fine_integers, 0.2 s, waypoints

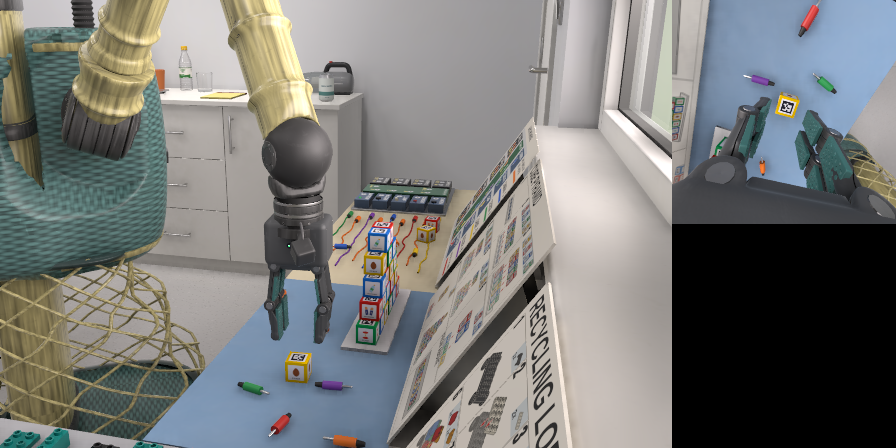R 314 -788 777, 0 0 -100, -89 46 0, 44. Base. Camera 111 -1584 1168, 29 91 -29, 95 -30 0
31394,-78803,77721,16260,-26858,35,4446,0,0,0

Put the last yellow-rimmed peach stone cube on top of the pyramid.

31236,-78981,76271,16307,-26781,98,4446,2,6,-3
